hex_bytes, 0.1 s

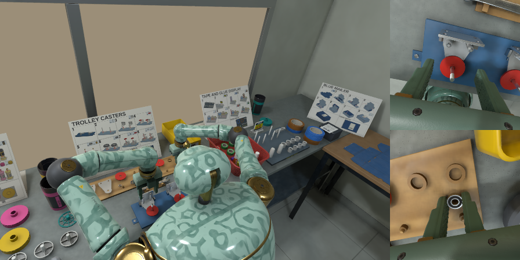R 3 904 963, 0 100 1, 84 0 54, 20. L -119 820 657, 1 100 -1, 84 0 55, 60. Base. Camera 926, 6 58 81, 99 -10 0

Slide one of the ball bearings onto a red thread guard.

800800800800800800FFF92D7F681880080080074B800800800
